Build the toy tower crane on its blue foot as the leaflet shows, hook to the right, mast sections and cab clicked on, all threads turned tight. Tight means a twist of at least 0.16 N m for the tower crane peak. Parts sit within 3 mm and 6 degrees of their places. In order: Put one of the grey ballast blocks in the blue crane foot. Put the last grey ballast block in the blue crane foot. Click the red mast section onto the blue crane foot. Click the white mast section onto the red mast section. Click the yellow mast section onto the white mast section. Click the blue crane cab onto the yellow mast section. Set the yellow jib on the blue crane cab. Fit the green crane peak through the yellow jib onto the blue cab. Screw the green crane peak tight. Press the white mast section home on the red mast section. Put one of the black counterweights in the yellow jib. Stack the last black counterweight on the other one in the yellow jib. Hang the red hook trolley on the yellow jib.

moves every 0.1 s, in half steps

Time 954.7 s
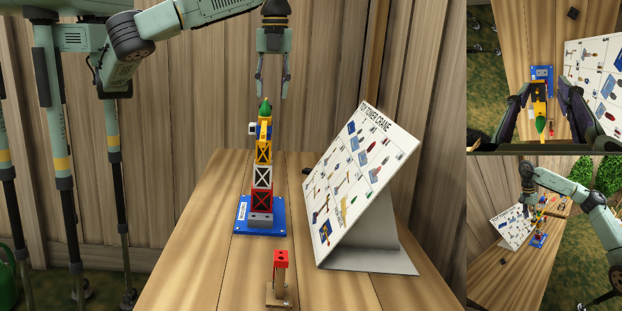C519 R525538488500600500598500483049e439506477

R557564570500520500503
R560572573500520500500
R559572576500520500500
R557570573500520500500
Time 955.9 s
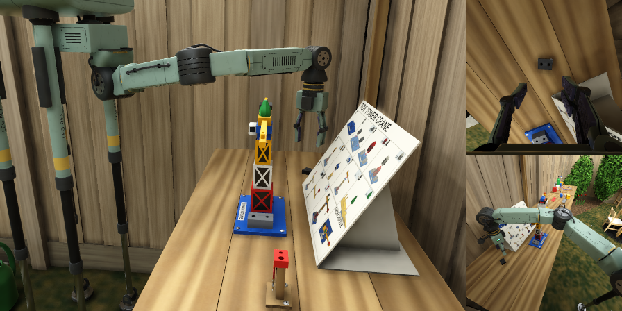C519 R561583532500600500582500443064e475524499

R528582536500510500500
R514574517
R505560503500502497500
R500542500
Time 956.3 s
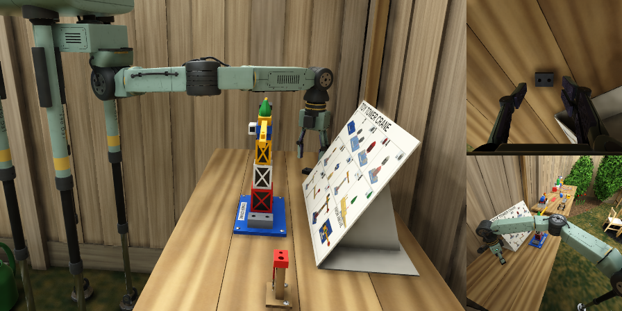C519 R564597535500600500580500440064e479532503

R499524498
hold
hold
R500500500
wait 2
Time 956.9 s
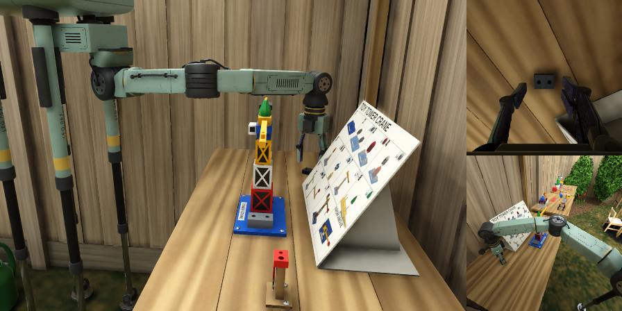C519 R563599535500600500580500440064e479534503

R500510500500500500497
R500520500500500500492
R500530500
R500530500500498500497
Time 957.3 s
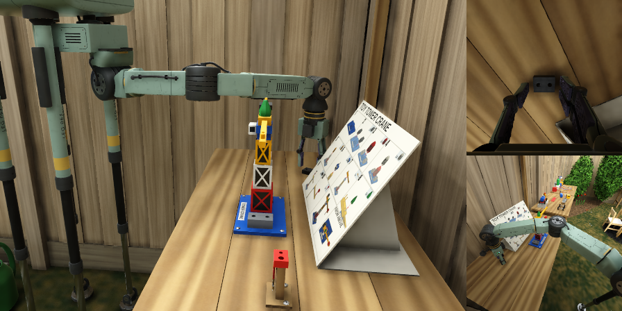C519 R563603535500600500580500441055e479536503

R500524500
R500516500
R500508500
hold
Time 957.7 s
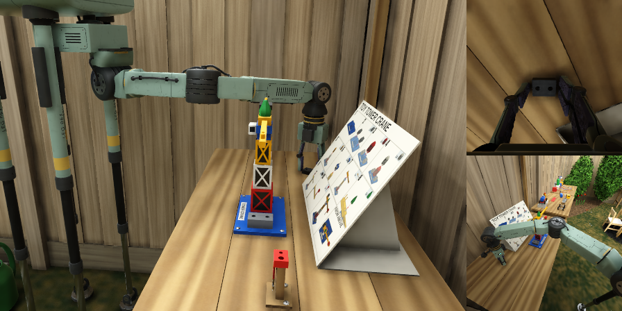C519 R563606535500600500581500441054e479537503

hold
R500500500498500501483
hold
R500500500500500500500
hold
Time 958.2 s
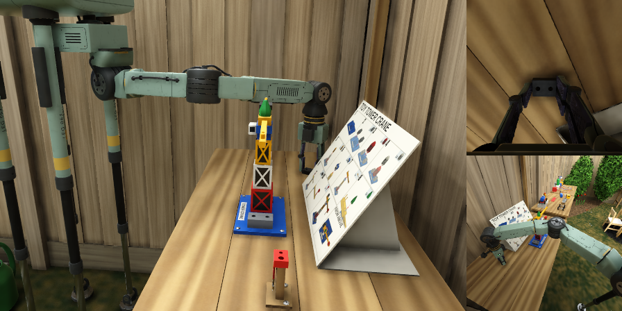C519 R563606535500600500581500441042e479537503

R500500500
hold
R500490500500500500494
R500474500
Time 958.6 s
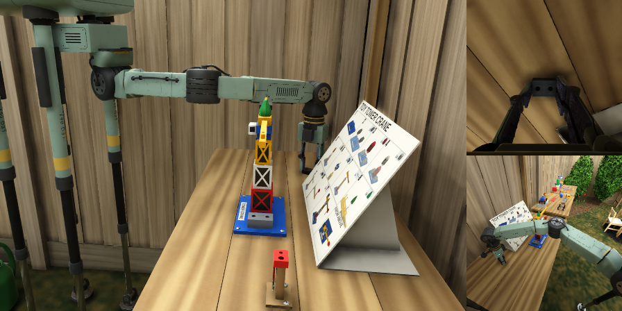C519 R563606535500600500581500441041e479537503

R500448500
R500426500
R500416500
R500418500
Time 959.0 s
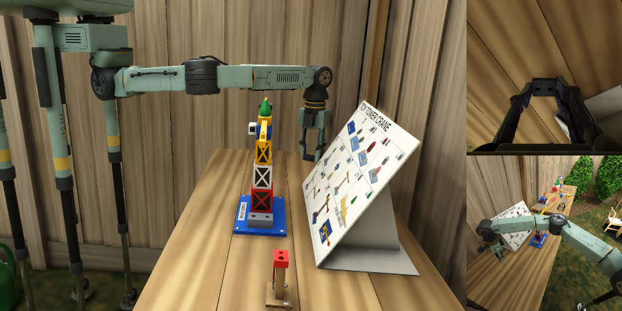C519 R563592535500600500581500441041e479530503

R501438502
R501456502
R500478500
R499490498
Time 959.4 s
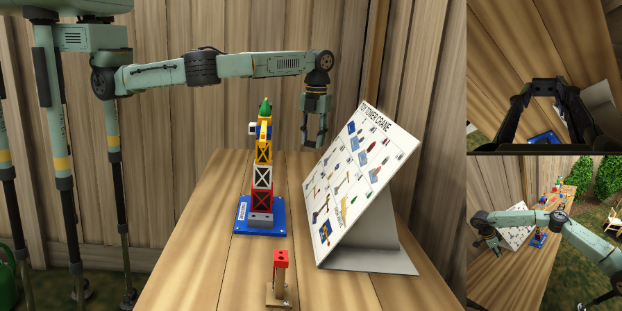C519 R563583535500600500581500441041e479526504

hold
R500500500
hold
R500492500
R500476500
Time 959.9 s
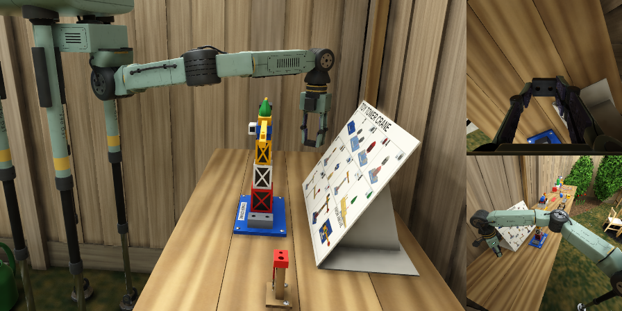C519 R563582535500600500581500441041e478525504

R500452500
R500428500
R500408500
R501398502
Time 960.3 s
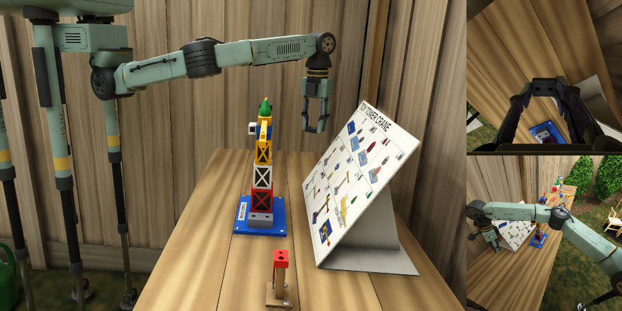C519 R563568535500600500581500441041e478519506

R501392502
R500390500
R500392500
R500396500
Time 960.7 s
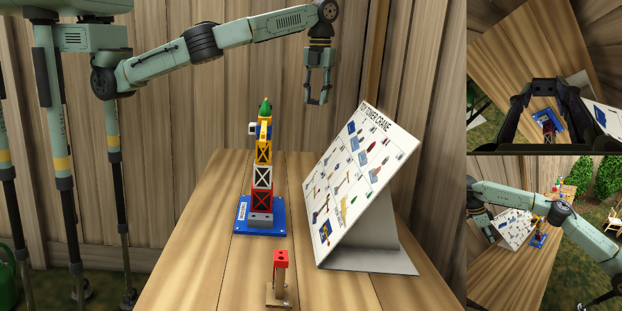C519 R563546535500600500581500441041e479509514

R500408500
R500424500
R500444500
R500464500
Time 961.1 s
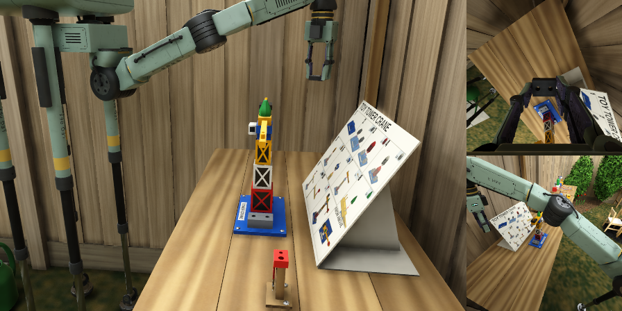C519 R563529535500600500581500441041e480502524

R500480500
hold
hold
R501500502
